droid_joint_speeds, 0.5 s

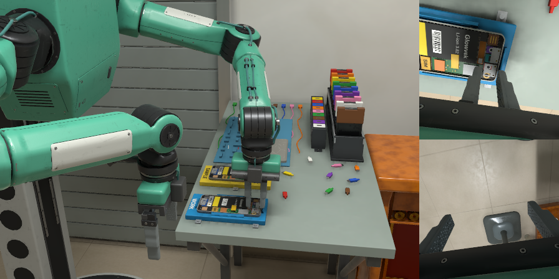R joints 63 79 -79 132 -104 82 -127, 394 -360 149, 0 0 -100, 0 100 0, 110. L joints 75 8 -100 85 76 -77 -10, 537 -67 46, -1 0 -100, 100 0 -1, 23. Torso joints 693. Base. Camera 626 -1062 666, -18 89 -41, 98 18 -3

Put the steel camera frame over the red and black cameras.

[0.00, 0.00, 0.00, 0.00, 0.00, 0.00, 0.00, 0.00, 0.07, 0.07, 0.14, 0.20, 0.09, -0.19, 0.65, 0.38, 0.000, 0.000, 0.000, 0.000]
